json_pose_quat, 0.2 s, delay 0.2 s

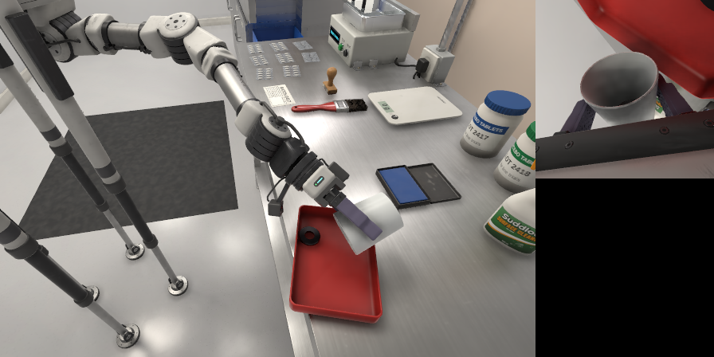R 206 -877 82, -8 -92 -38, 59 26 -77, 72. Camera -103 -910 481, 56 42 -71, 57 -82 -3
{"arm": {"position": [0.206, -0.877, 0.082], "rotation": [0.140, 0.278, 0.783, -0.539], "gripper": 0.072}}

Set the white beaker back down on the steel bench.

{"arm": {"position": [0.221, -0.852, 0.103], "rotation": [-0.009, 0.087, 0.824, -0.560], "gripper": 0.069}}
